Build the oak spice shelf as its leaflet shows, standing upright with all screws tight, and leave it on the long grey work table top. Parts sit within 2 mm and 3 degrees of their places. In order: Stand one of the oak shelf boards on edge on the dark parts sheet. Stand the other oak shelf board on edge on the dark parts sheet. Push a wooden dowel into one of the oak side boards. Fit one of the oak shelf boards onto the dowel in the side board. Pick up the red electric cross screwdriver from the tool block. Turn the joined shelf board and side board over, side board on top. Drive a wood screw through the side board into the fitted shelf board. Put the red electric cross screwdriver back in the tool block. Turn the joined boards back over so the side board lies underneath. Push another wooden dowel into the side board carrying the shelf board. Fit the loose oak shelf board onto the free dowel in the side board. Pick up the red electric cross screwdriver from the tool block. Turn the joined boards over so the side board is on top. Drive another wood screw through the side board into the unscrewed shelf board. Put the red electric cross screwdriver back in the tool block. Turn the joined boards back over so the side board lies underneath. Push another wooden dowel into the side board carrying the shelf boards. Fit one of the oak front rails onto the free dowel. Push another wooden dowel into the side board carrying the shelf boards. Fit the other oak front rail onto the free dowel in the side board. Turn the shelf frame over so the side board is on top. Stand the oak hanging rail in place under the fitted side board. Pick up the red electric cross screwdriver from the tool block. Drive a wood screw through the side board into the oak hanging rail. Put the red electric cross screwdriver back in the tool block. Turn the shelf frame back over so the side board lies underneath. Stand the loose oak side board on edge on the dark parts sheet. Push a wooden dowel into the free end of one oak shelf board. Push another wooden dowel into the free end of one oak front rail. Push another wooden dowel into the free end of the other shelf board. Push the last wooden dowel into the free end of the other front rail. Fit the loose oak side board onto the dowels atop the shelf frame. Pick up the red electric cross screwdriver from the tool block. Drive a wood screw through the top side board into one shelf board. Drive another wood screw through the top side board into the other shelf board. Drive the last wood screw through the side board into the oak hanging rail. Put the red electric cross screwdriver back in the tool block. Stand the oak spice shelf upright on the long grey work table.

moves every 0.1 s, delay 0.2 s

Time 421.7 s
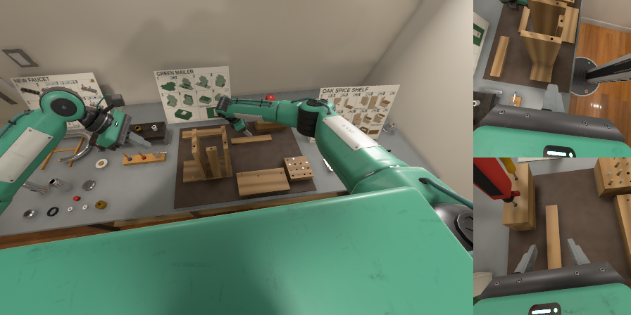C558 R519665396555583510520499402063e561589341 L426609330549587507515500401000e350592252 E491558

R501503498501500500500
hold
R501499499
R501499499500500500500
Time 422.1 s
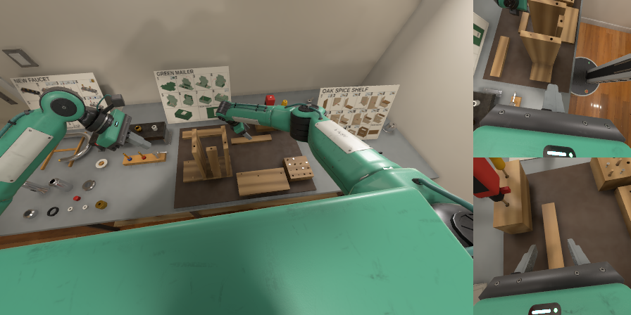C558 R519670397557582508515500401063e558592340 L426609330549587507515500401000e350592253 E491558

hold
R501499499
R503501500
R505505500500501500500
R508508500
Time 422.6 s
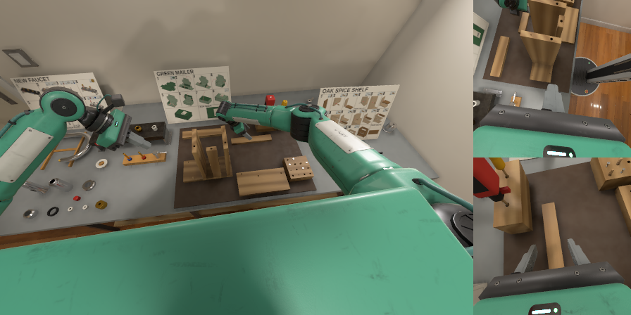C558 R519670397557582508515500401063e558592339 L426609330549587507515500401000e350592253 E491558

R511512501500501500500
R515518501e499506497
R517522501
R518522502
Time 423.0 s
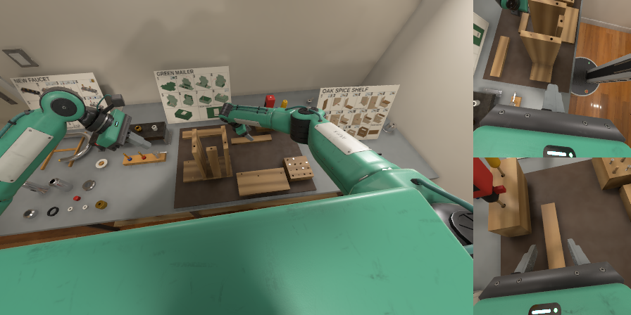C558 R523675398557582507513500401063e558593339 L426609330549587507515500401000e350592253 E491558

R515519500
R510513499
R506508500
R504504500 L501499499
